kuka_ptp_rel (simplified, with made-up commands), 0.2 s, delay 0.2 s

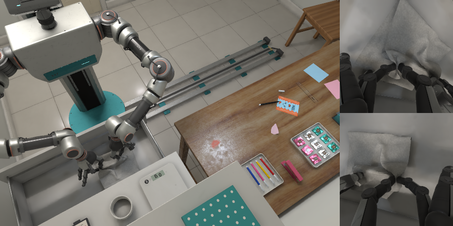R joints 82 34 -110 113 59 -59 168, 574 -103 661, 24 19 -95, 23 -97 -13, 0, tips 0 -10 145, 23 100 132, 0 7 145, -23 99 132. L joints 86 19 -111 88 -103 52 14, 555 17 643, 22 -20 -95, 45 -84 29, 1, tips 0 11 145, 23 -99 132, 0 -7 144, -23 -64 146. Torso joints 527. Base. Camera 1050 36 1857, -42 25 -87, 50 87 1

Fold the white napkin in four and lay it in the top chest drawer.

R: PTP_REL {A1 -3.17, A2 0.22, A3 2.52, A4 -0.66, A5 -1.45, A6 -1.38, A7 -1.08}
L: PTP_REL {A1 -0.69, A2 -0.38, A3 -0.28, A4 -0.51, A5 -0.62, A6 -0.45, A7 0.27}
L: GRIP(0.0)
SET_torso({t1 1.7})
